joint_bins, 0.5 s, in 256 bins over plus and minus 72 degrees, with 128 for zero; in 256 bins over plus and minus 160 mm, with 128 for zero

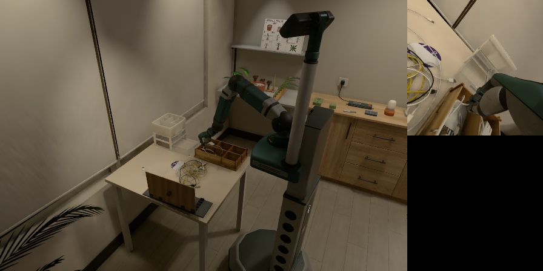R joints 12 62 100 -22 -13, 631 -115 95, 3 -14 -99, 100 -3 4, 0, tips 16 42 125, 23 48 125, 6 44 125. Torso joints 756. Base. Camera -329 1239 1151, 50 -70 -51, -82 -58 0

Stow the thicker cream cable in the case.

128 128 127 129 129 0 128 128 128 128 128 128 128 128 128 128 128 128 128
